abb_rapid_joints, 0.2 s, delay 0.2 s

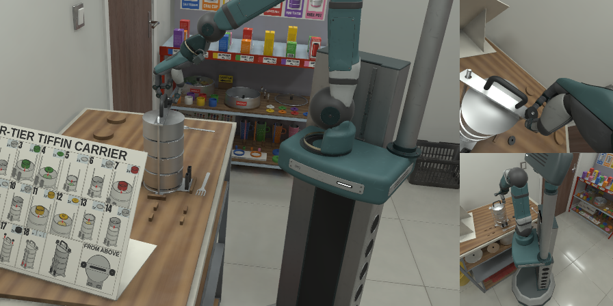R joints 68 -3 128 18 -2, 237 -410 1147, -2 -1 -100, 40 -92 0, 10, tips 13 28 124, 16 63 125, 7 43 70. Torso joints 701. Base. Camera 1176 459 1620, -74 -51 -45, -59 80 6
MoveAbsJ [68.4,-3.1,127.5,18.5,-2.4], vmax, fine, tool0;
g_MoveTo 10.4;
Set_thumb [13.3,27.8,124.3];
Set_index [15.8,62.9,125.1];
Set_middle [6.6,43.4,69.8];
Set_torso [700.6];
Set_base [0.0,0.0,0.0];

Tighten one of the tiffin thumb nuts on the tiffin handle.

MoveAbsJ [71.0,-6.7,135.8,7.7,36.3], vmax, fine, tool0;
g_MoveTo 0.0;
Set_thumb [17.2,42.1,121.2];
Set_index [17.7,51.0,122.1];
Set_middle [6.6,43.5,66.8];
